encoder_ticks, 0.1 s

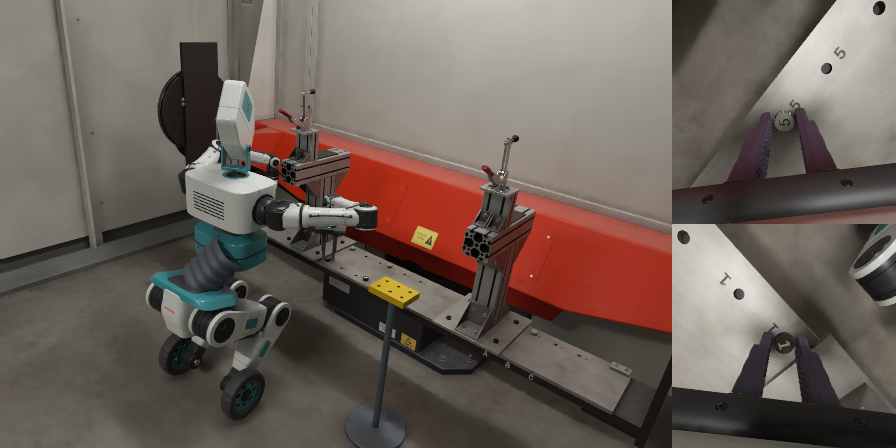R joints 97 58 -106 122 -92 80 -150, 377 -238 32, 0 0 -100, -55 83 0, 30. L joints 101 32 -122 60 112 -73 154, 594 298 32, 0 0 -100, -74 -67 0, 30. Torso joints 39. Base. Camera -1185 -1350 1043, 75 52 -41, 60 -80 7
3155,2709,843,3440,1002,2955,343,30,3203,2408,656,2731,3325,1218,3801,30,39,0,0,2048

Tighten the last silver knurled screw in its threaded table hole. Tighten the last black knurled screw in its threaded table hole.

3156,2709,841,3439,1003,2954,673,14,3193,2415,679,2732,3307,1209,3474,14,39,0,0,2048
